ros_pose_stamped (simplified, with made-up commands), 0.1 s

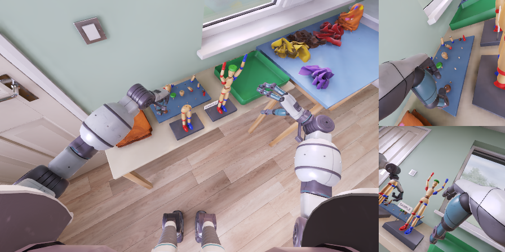R 592 -353 898, 56 66 -50, 33 38 87, 119, tips 21 -14 152, 30 130 154, 6 130 154. L 635 148 780, 0 0 -100, -95 31 0, 19, tips 24 -30 133, 25 -85 134, 8 -54 93. Base. Camera 122 1 1507, 47 0 -88, 1 -100 0
right_pose: {position: {x: 0.5917, y: -0.3532, z: 0.8975}, orientation: {x: 0.300, y: 0.813, z: 0.470, w: 0.169}}
right_gripper: {position: 0.1190}
right_thumb: {thumb_x: 0.0213, thumb_y: -0.0136, thumb_z: 0.1519}
right_index: {index_x: 0.0299, index_y: 0.1297, index_z: 0.1536}
right_middle: {middle_x: 0.0058, middle_y: 0.1303, middle_z: 0.1545}
left_pose: {position: {x: 0.6345, y: 0.1475, z: 0.7798}, orientation: {x: -0.589, y: 0.808, z: -0.001, w: 0.002}}
left_gripper: {position: 0.0189}
left_thumb: {thumb_x: 0.0243, thumb_y: -0.0304, thumb_z: 0.1330}
left_index: {index_x: 0.0254, index_y: -0.0851, index_z: 0.1344}
left_middle: {middle_x: 0.0083, middle_y: -0.0544, middle_z: 0.0925}
base: {forward: 0.0000, left: 0.0000, turn_left: 0.000}

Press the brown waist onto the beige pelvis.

right_pose: {position: {x: 0.5916, y: -0.3532, z: 0.8975}, orientation: {x: 0.300, y: 0.813, z: 0.470, w: 0.169}}
right_thumb: {thumb_x: 0.0212, thumb_y: -0.0135, thumb_z: 0.1519}
right_index: {index_x: 0.0300, index_y: 0.1295, index_z: 0.1536}
right_middle: {middle_x: 0.0057, middle_y: 0.1302, middle_z: 0.1545}
left_pose: {position: {x: 0.6346, y: 0.1474, z: 0.7799}, orientation: {x: -0.590, y: 0.808, z: -0.001, w: 0.002}}
left_gripper: {position: 0.0185}
left_thumb: {thumb_x: 0.0243, thumb_y: -0.0307, thumb_z: 0.1327}
left_index: {index_x: 0.0257, index_y: -0.0865, index_z: 0.1348}
left_middle: {middle_x: 0.0083, middle_y: -0.0543, middle_z: 0.0922}
base: {forward: 0.0000, left: -0.0001, turn_left: 0.000}
